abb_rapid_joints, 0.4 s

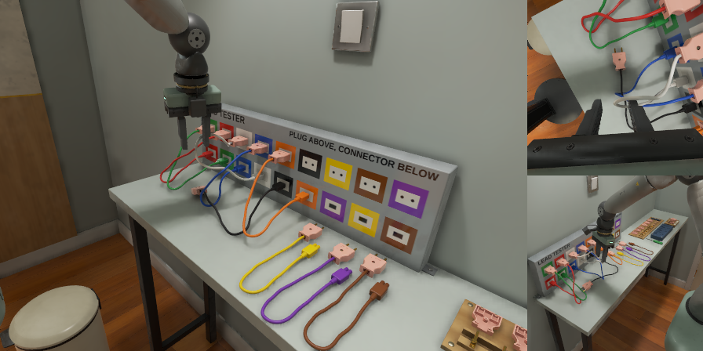R joints -13 22 -15 109 -162 -47 97, 532 33 176, 8 12 -99, 94 -34 3, 38. Torso joints 531. Camera 154 -543 403, 66 63 -41, 70 -71 4
MoveAbsJ [-13.0,22.3,-15.0,108.6,-162.4,-46.7,97.1], vmax, fine, tool0;
g_MoveTo 38.3;
Set_torso [531.1];

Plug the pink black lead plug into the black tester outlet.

MoveAbsJ [-22.8,31.0,-23.5,106.6,-151.8,-41.5,90.1], vmax, fine, tool0;
